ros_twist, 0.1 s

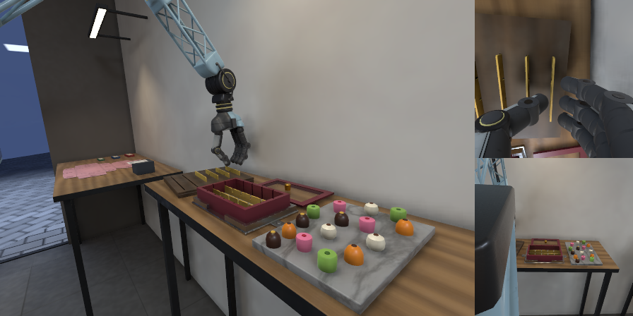R 785 -39 70, 8 -2 -100, 96 -26 9, 15, tips 0 -20 176, 30 18 178, 0 18 178, -30 18 178. Camera 221 -690 232, 66 73 -18, 73 -68 -6

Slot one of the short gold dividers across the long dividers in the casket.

twist: {linear: {x: 0.002, y: 0.003, z: -0.031}, angular: {x: 0.00, y: 0.00, z: 0.00}}
gripper: {position: 0.015}
thumb: {thumb_x: 0.000, thumb_y: 0.000, thumb_z: 0.000}
index: {index_x: 0.000, index_y: 0.000, index_z: 0.000}
middle: {middle_x: 0.000, middle_y: 0.000, middle_z: 0.000}
ring: {ring_x: 0.000, ring_y: 0.000, ring_z: 0.000}
